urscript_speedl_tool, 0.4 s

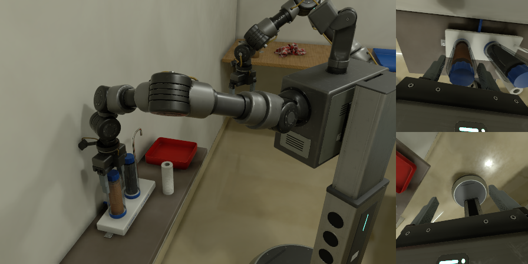R 194 620 1408, 0 100 0, 79 0 62, 110. L -270 688 893, 0 100 0, 41 0 91, 69. Base. Camera 854, 0 49 87, 100 0 0

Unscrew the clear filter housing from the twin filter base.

speedl(in_tool([0.000, 0.000, 0.000, 0.00, 0.00, 0.00]), a=5) # right
rq_move(0) # right
speedl(in_tool([0.001, 0.000, -0.001, 0.00, -0.01, 2.09]), a=5) # left
rq_move(94) # left
set_base([0.000, 0.000, 0.000])
